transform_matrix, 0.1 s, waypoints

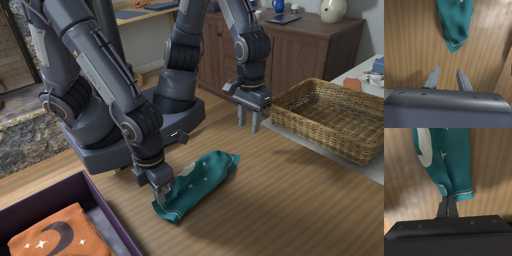R 398 -135 40, 0 0 -100, 100 0 0, 2. L 397 180 103, 0 -4 -100, -100 0 0, 40. Base. Camera 860 -319 558, -69 46 -55, 60 79 -10
right matrix: -0.004 1.000 -0.003 0.398 1.000 0.004 0.003 -0.135 0.003 -0.003 -1.000 0.040; gripper: 0.002
left matrix: 0.002 -1.000 0.002 0.397 -0.999 -0.002 -0.039 0.180 0.039 -0.002 -0.999 0.103; gripper: 0.040
base: 0.000 0.000 0.000

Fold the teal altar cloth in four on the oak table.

right matrix: -0.005 1.000 -0.003 0.398 1.000 0.005 0.002 -0.135 0.002 -0.003 -1.000 0.040; gripper: 0.001
left matrix: 0.003 -1.000 0.002 0.395 -0.999 -0.003 -0.050 0.169 0.050 -0.002 -0.999 0.088
